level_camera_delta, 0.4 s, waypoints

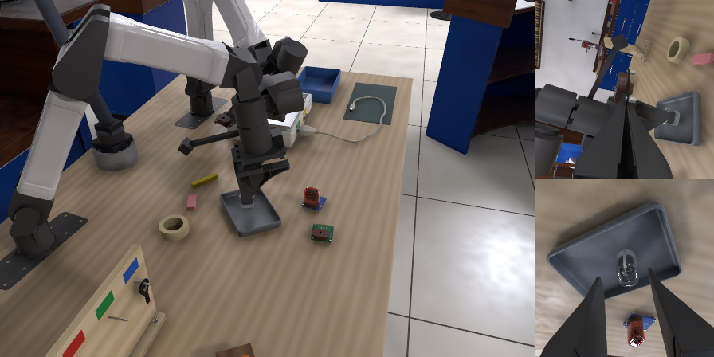R -53 527 705, 15 99 1, -15 2 99, 45. L -82 426 831, -40 12 -91, -5 99 15, 1. Camera 581, -1 58 82, 100 1 0

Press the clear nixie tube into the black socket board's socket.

R506518502500499500500 L500500500500500500499
